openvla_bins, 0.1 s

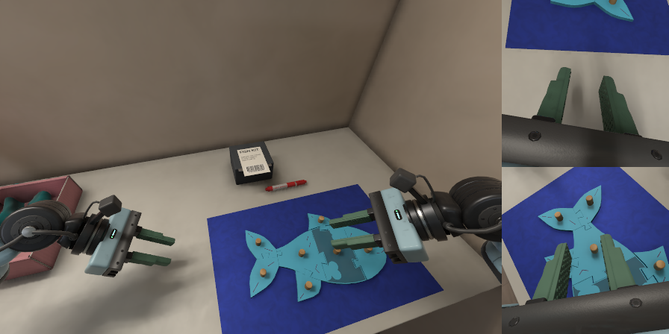R 168 128 396, -76 35 55, 17 -71 69, 32. L -179 177 432, 77 41 48, 6 72 -70, 32. Base. Head 0 46. Camera 510, 0 -70 -72

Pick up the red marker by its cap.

128 128 128 128 128 128 75 128 128 128 128 128 128 73 133 130 138 128 128
